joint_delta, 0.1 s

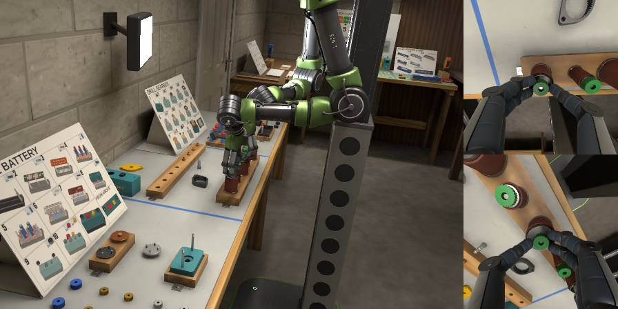R joints -69 -15 107 -39 -96 -86, 242 11 104, -1 0 -100, -88 47 1, 22, tips 0 -21 144, 12 19 146, -12 19 146. L joints 6 -32 118 38 -95 77, 240 171 103, 0 1 -100, -13 -99 -1, 23, tips 0 22 145, 12 -16 146, -12 -19 146. Torso joints 836. Base. Camera -20 1394 648, 20 -91 -36, -97 -24 8

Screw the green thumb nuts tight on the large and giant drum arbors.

R518435552538751205501t500499500i500500500m500500500 L487430535505772772501t500499500i500497500m500498500 B500500500
